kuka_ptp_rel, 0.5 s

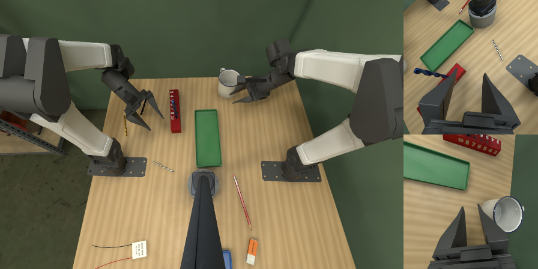R joints 15 -5 131 36 58 82, 302 -102 84, 11 58 -81, 85 36 38, 30. L joints 5 1 129 74 51 29, 187 165 96, -36 -60 -71, -61 73 -31, 56. Camera -99 2 623, 42 1 -91, 3 -100 0

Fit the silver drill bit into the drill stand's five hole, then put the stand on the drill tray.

R: PTP_REL {A1 12.32, A2 13.14, A3 -18.34, A4 11.95, A5 8.49, A6 -7.97}
L: PTP_REL {A1 21.13, A2 -4.45, A3 -2.65, A4 -0.43, A5 10.41, A6 -18.62}
